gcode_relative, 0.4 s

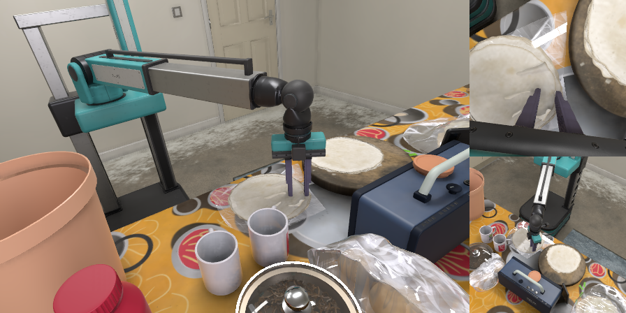R 844 371 766, 0 0 -100, 58 82 0, 31. Camera 1330 -21 1246, -79 35 -50, 47 87 -12

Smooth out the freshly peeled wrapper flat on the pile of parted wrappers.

G91 G1 X0.5 Y0.3 Z22.2 A0.0 B0.0 C0.0 S32.0
